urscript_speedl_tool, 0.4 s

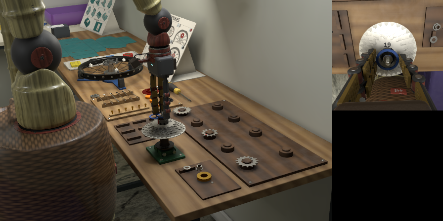R -41 532 1298, -1 100 -1, 41 0 -91, 43. Camera 1487, -2 38 92, 100 6 0

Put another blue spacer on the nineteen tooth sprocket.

speedl(in_tool([0.000, 0.002, 0.012, 0.00, 0.00, 0.00]), a=5)
rq_move(182)
